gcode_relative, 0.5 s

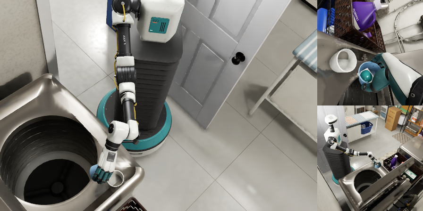R 727 -218 95, 15 -41 -90, 99 9 12, 69, tips 15 6 125, 21 90 125, 4 89 125, -13 84 122, -27 86 109. Camera 1256 -222 1641, -50 15 -86, 0 99 17

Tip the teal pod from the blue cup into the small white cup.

G91 G1 X16.5 Y11.3 Z-5.4 A-12.8 B1.1 C15.0 S53.6
